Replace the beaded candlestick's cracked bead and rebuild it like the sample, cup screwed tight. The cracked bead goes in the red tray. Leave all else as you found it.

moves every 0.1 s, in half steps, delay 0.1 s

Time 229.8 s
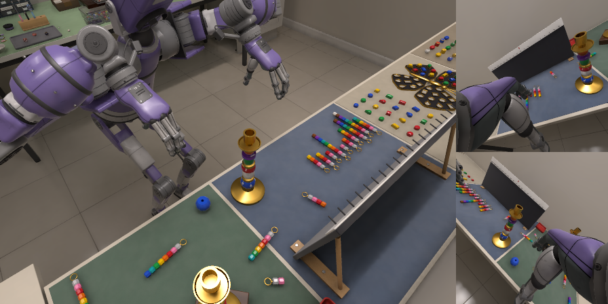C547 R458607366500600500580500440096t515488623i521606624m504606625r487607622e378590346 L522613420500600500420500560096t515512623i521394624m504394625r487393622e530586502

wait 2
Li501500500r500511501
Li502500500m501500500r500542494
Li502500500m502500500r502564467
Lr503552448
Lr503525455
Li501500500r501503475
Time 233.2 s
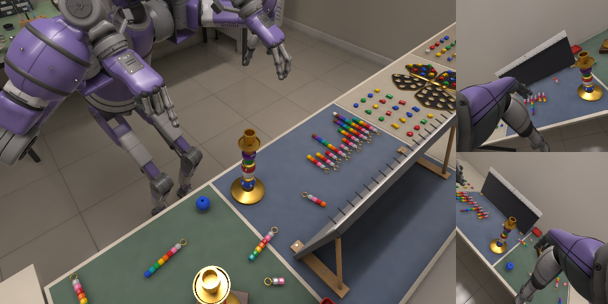C547 R458590366500600500580500440072t515488623i516605624m506543574r490540566e388586345 L522597420500600500420500560096t515512623i524395624m506394625r490459566e530590492

B521504478
B537506463
B549508452
B555509445
B554509446
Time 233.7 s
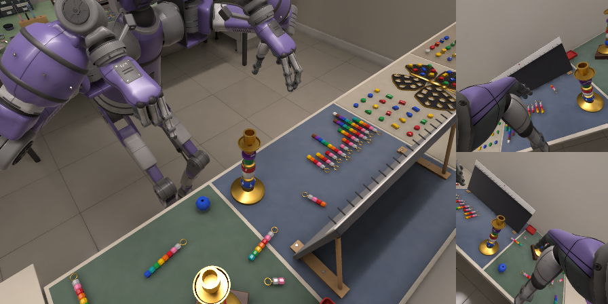C547 R460590353500600500572500431072t515488623i516605624m506543574r490540566e388586339 L530597399500600500428500569096t515512623i524395624m506394625r490459566e548590465

B548508451
B535506464
B521504478
hold
hold
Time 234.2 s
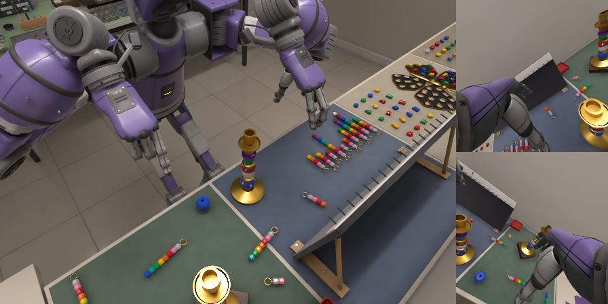C547 R461591336500600500562500422072t515488623i516605624m506543574r490540566e387586334 L536597373500600501438499578096t515512623i524395624m506394625r490459566e561590441

hold
hold
hold
hold
hold
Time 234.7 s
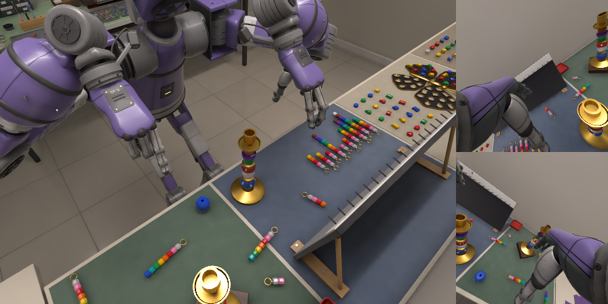C547 R460590337500600500563500422072t515488623i516605624m506543574r490540566e387586335 L535597374500600500438500578096t515512623i524395624m506394625r490459566e561590441

hold
R502502501
R502508507506500499500
R505514516513500499500e497502500
R509522524520500500500e494500501
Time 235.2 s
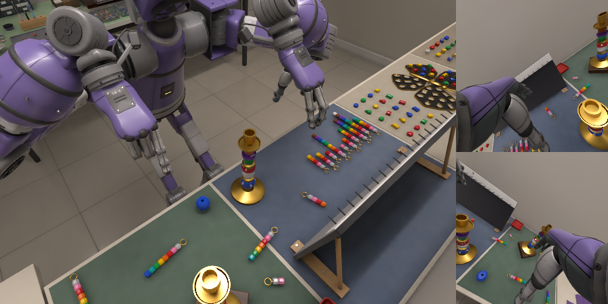C547 R460592339500600504563503422072t515488623i516605624m506543574r490540566e387586335 L535597374500600500438500578096t515512623i524395624m506394625r490459566e561590441

R512530534528500499500e493502502
R512536544536502499500e490504503
R511538555543504499500e488506503
R510540567552506501500e486504505
R510538577562510503500e486504505
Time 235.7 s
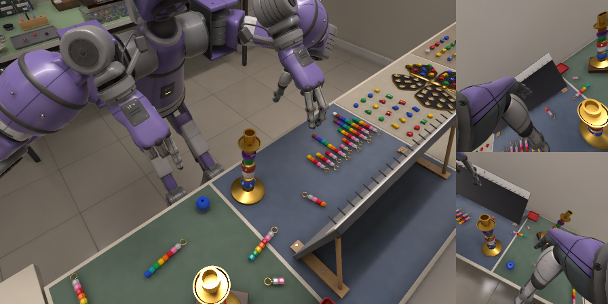C547 R464601354501592538561530426072t515488623i516605624m506543574r490540566e385587335 L535597374500600500438500578096t515512623i524395624m506394625r490459566e561590441

R507532585570518507500e484506505
R504524590579524511500e482508507
R504512592585530516500e480510507
R505498591592538523500e481508509
R510482582599542531500e478510509
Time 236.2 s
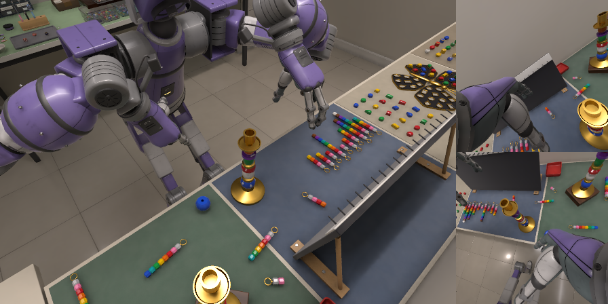C547 R465604380509543590538582457072t515488623i516605624m506543574r490540566e381589337 L535597374500600500438500578096t515512623i524395624m506394625r490459566e561590441

R516470566603548539500e477508511
R523460547608554549500e479508512
R531456525612558560500e478508513
R544458498616560568500e481508513
R561460471621562579500e484504508
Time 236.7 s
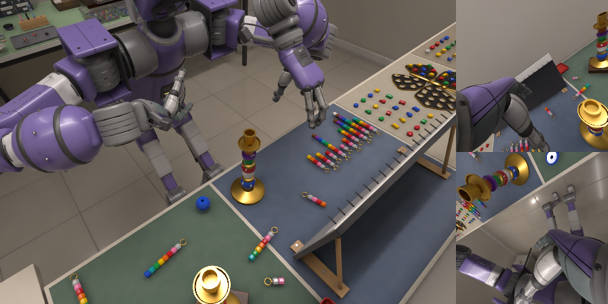C547 R475591389556468576491589545072t515488623i516605624m506543574r490540566e375591340 L535597374500600500438500578096t515512623i524395624m506394625r490459566e561590441

R571468448617560581500e492502504
R571480433613556583500e496500502
R565498429613550583500e502498501
R557516425617546581500e497498500
R546534427615542577500e500498500
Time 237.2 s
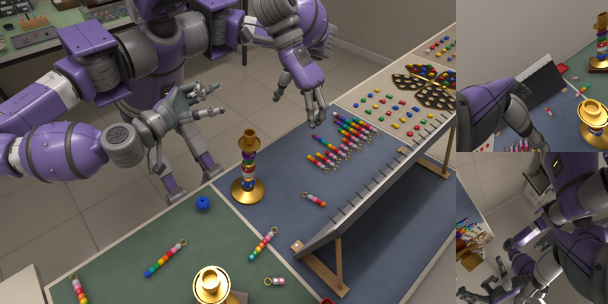C547 R494589370599490504495491599072t515488623i516605624m506543574r490540566e374590340 L535597374500600500438500578096t515512623i524395624m506394625r490459566e561590441

R534548430614538574500e500498500
R525558436617538571500e500498500
R515566446613538566500e500498500
R506570458609538561500e500500500
R498574466605538557500
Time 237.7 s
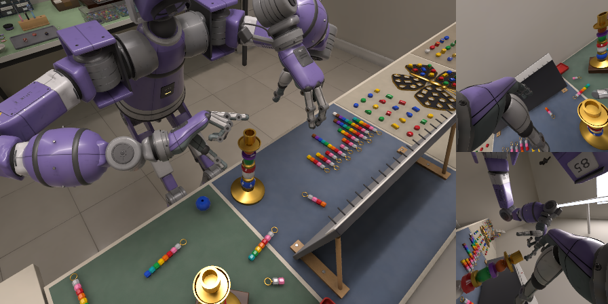C547 R500608354582557498554425539072t515488623i516605624m506543574r490540566e375590340 L535597374500600500438500578096t515512623i524395624m506394625r490459566e561590441

R490574473600538553500
R486568482589536548500
R483564490582536543500
R479558495573534539500e500496500
R478552499564530535500e500492500
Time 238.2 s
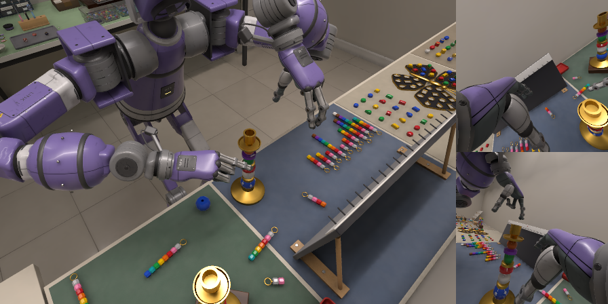C547 R495627351555576533582458461072t515488623i516605624m506543574r490540566e375590340 L535597374500600500438500578096t515512623i524395624m506394625r490459566e561590441

R480542500552526531500e500496500
R482536501544524528500
R485530504536520522500
R489520504525514516500
R492514501516510512500
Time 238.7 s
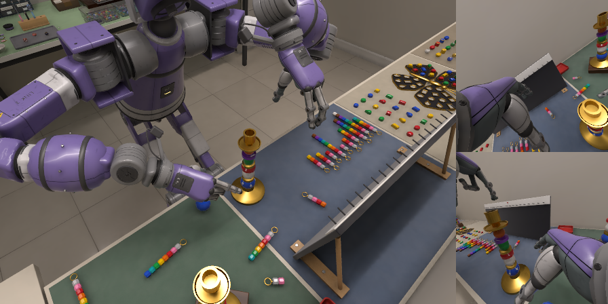C547 R490635352547572551577494437072t515488623i516605624m506543574r490540566e375590340 L535597374500600500438500578096t515512623i524395624m506394625r490459566e561590441

hold
R499502502502500501500
R500500500500500500500
hold
hold
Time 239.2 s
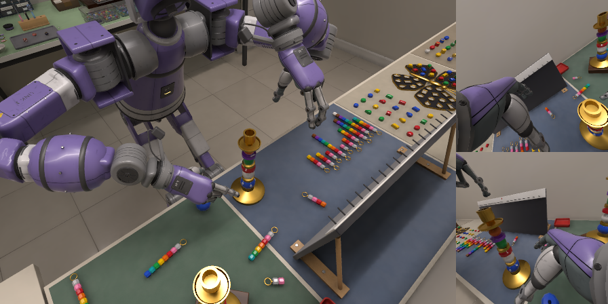C547 R489637353546571553575500434072t515488623i516606624m506543574r490540566e375590340 L535597374500600500438500578096t515512623i524395624m506394625r490459566e561590441

R510512503t500505501i500496501 L496500499500508500500t500495501i500508501m500505500
R522526507t500510501i500490501 L492500497500516500500t500490501i500514501m500511500e504494511
R538540508t500512501i500489501e544516478 L491502496500526500500t500489501i500514501m500512500e508484523
R546550509t500513500i500487500 L486500495500534500500t500487500i500512500m500512500e510482527
R538544508t500503500i500497500 L484500495500536500500t500488500i500511500m500512500e510486527
